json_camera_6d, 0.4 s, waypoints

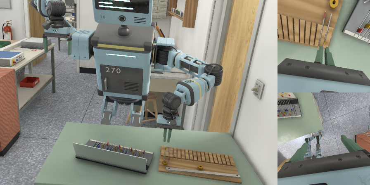R -410 -208 1334, -8 93 35, -99 -11 7, 110. L 139 233 1312, -7 94 34, -99 -11 10, 8. Base. Camera 1477, 8 -93 -35
{"right": {"position": [-0.410, -0.208, 1.334], "rotation": [-0.102, 0.341, -0.935, -0.992, -0.109, 0.068], "gripper": 0.110}, "left": {"position": [0.139, 0.233, 1.312], "rotation": [-0.132, 0.334, -0.933, -0.989, -0.110, 0.100], "gripper": 0.008}, "base": [0.000, 0.000, 0.000]}

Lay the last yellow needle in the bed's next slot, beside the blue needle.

{"right": {"position": [-0.410, -0.208, 1.334], "rotation": [-0.102, 0.341, -0.935, -0.992, -0.109, 0.068], "gripper": 0.110}, "left": {"position": [0.134, 0.268, 1.317], "rotation": [-0.132, 0.332, -0.934, -0.989, -0.108, 0.101], "gripper": 0.009}, "base": [0.000, 0.000, 0.000]}
